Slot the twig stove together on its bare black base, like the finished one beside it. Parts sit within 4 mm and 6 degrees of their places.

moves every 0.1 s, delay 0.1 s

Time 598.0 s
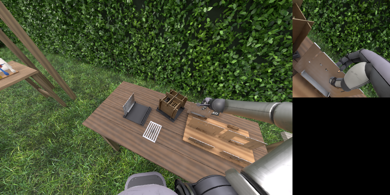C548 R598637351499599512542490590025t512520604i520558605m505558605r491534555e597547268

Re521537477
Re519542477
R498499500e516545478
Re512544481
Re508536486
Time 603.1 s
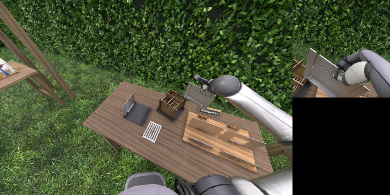C548 R572591345484593533575489565000t513533604i520543604m506543605r491536547e607571253

R437491504500524500500
R436494504501524500500
R436496504501524500500
R435500504501523500500t502512495m499493496
R435504504500523500500
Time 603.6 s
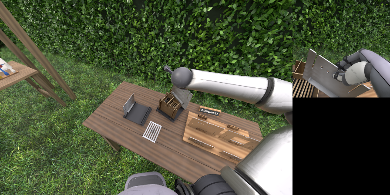C548 R547589348497593537593489535000t513533604i520543604m506543605r491536547e589543276

R436510504500523500500e421478541
R437515504500523500500e415482532
R440520503501523500500e413489525
R442525503501523500500e416502522
R446531503501523500500e424517521
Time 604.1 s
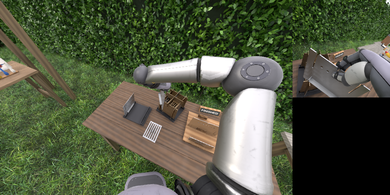C548 R522595350510593535599489502000t513533604i520543604m506542605r491536547e555533293

R451538503501523500500e428526518
R459546502501523500500e437536516
R465551502501522500500
R474555501501519500500
R482556501500515500500
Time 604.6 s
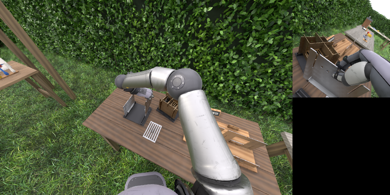C548 R504614352522593531594488468000t513533604i520543604m506542605r491536547e526545302

R490549500500510501500
R495539499
R498522498
R499509498501500500500
hold
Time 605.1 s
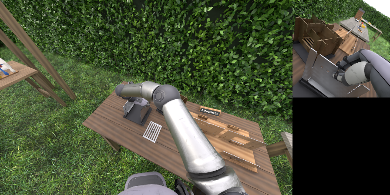C548 R500632352525593528590489457000t513533604i520543605m506542605r491536547e517562305

R500499499
hold
hold
hold
hold
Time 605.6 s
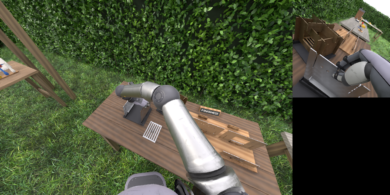C548 R500632352525593528590489457000t513533604i520543605m506542605r491536547e517562305

hold
R501498498
hold
hold
hold
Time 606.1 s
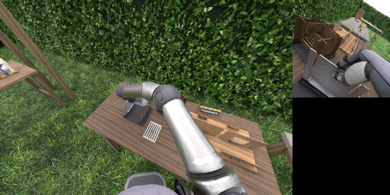C548 R500632352525593528590489458000t513533604i520543605m506542605r491536547e517562305

hold
R498498496501498499500
R497500493502497499500
R497503493502496499500
R498507495
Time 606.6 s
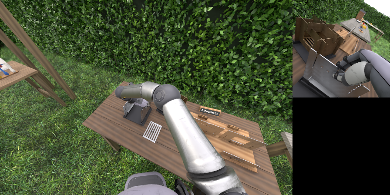C548 R500632351525592530591489459000t513533604i520543605m506542605r491536547e517561305

R499509497
R499510498
R499509498
R499508498
R500505499
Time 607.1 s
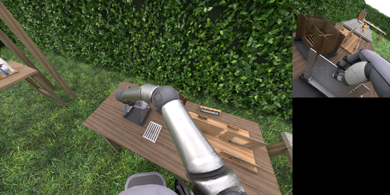C548 R499637350525592531591489461000t513533604i520543605m506542605r491536547e516563305

hold
R500499499
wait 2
Rt501506498i499498499m499496498
Rt499500500i500499500m500499500
R500497499t500499500i500502500m500502500
R500495499t500498500i500503500m500503500
R500488499t500497500i500504500m500504500
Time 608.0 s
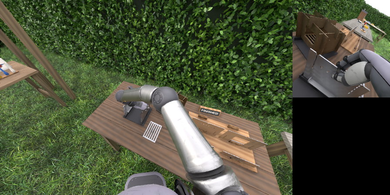C548 R499638350525592531591489461000t513531604i520544605m507543605r491536547e516564305

R501479498t500492500i500509500m501511500r500499502
R511468495500503500500t500491500i500511500m500513500r500498505
R524463491500507500500m499510500r500498506
R541467487500515500500r500499505
R553475484500524500500r500500503
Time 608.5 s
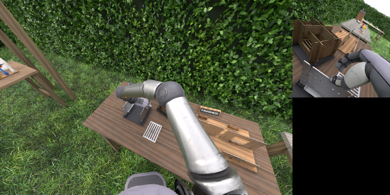C548 R503628349525592530590489458022t513522604i520556605m507557605r491534551e521557305

R561483482500530500500r500500502e541477498
R564487481500533500500e540479496
R565490480500535500500i500501500e542483495
R565492480500535501500
R566494480500535501500
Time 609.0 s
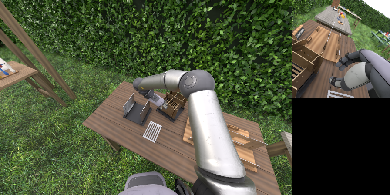C548 R528621342535592518566490426025t513521604i520557605m506558605r491534555e538547304

R566495481499535501500
R566497481499535500500
R566498481499535500500
R566500480500534500500
R566502480500534500500
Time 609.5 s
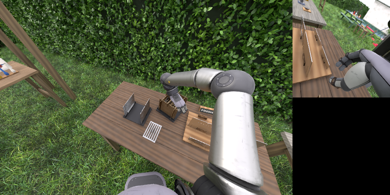C548 R556619333538593498520490403025t513521604i520558605m506558605r491534555e560545300

R566505480500534500500
R565508481500534500500
R563514481500531500500
R558520483500526500500
R543524486500517500500
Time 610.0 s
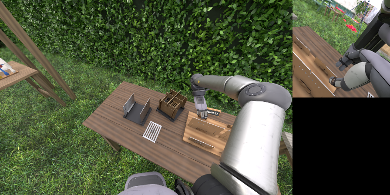C548 R584622325531593480471490405025t513521604i520558605m506558605r491534555e578550292

R526525491500509499500
R511518496
hold
hold
hold
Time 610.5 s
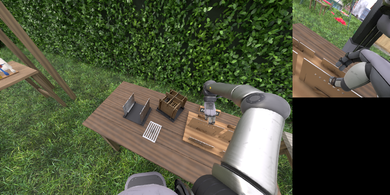C548 R596631321528593475456490411025t513521604i520558605m506558605r491534555e583557291

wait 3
R498499499
R497499499
hold
hold
R499499500
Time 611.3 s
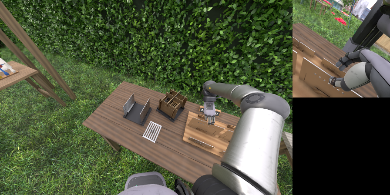C548 R596631321528593476457490411025t513521604i520558605m506558605r491534555e583557291

hold
hold
R500507498t500504500i500497500m499496500
R500515497500500501500
R500522498t500504500m500496500
R499524499t499503500i500497500m500496500
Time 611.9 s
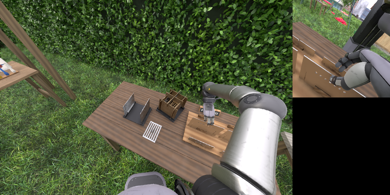C548 R596634321528593476457490411019t513524604i520556605m505555605r491534555e583559291

R499522499t499503500m500496500
R499518499t500503500i500497500m500496500
Rt500503500i500497500m500496500
R499504499t500503500m500496500
Rt500503500i500497500m500496500
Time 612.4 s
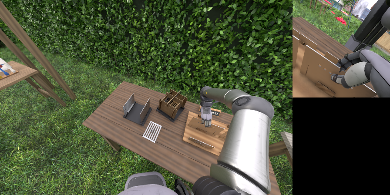C548 R596642321528593475457489411010t513528604i520552605m505549605r491534554e582564294

Rt500504500i500497500m500495500
Ri500497500m500495500
Rt500504500i500497500
Ri500497501m500500499
Rt500499500i500496500m500500499
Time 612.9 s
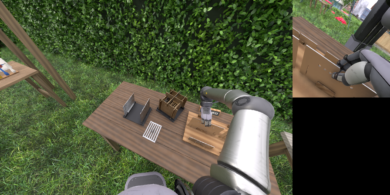C548 R596642321527593476457489411001t513532605i520547605m505544606r491534554e582564294

Ri500495500
Rt500504499i500499500m500498500
Rt501510497i499498498m500496498r501500500
Rt501514495i498496497m499494497r500500498
Ri498495498m499494497
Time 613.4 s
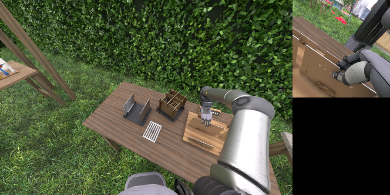C548 R596642321527593476457489410000t513533604i520544605m506544605r492534553e582564294

Rr500500498
R499496499r500500498
R499488499r500500498
R499476500500499499500t501509497i500496498r500500498
R497465500500498499500t501511496r500501498
R493454501500492499500r500501498
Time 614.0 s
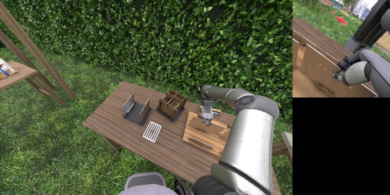C548 R596638321528593476457489410000t512533604i519544605m505544605r491534549e582562292

R486447503500483499500t501512496r500501498
R479447506500474499500
R473452509500468499500e484462495
R469458511500465499500e474460498
R467464512500463499500e471463499
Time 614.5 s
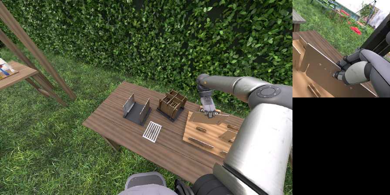C548 R589618324535593486487490401000t512534604i520545605m505544605r491536547e580548289

R464468513500463499500e467465499
R463472514500463499500e466468498
R461475515500464499500m500493496r500501500e468472497
R459477515500464499500
R458480516500463499500
